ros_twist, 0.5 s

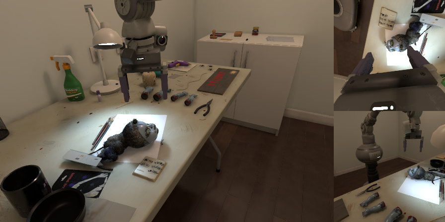R 638 45 940, 0 0 -100, 83 56 0, 94. Camera 315 433 1178, 48 -72 -51, -85 -52 -6

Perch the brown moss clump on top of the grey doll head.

twist: {linear: {x: 0.000, y: 0.000, z: 0.000}, angular: {x: 0.00, y: 0.00, z: 0.00}}
gripper: {position: 0.094}
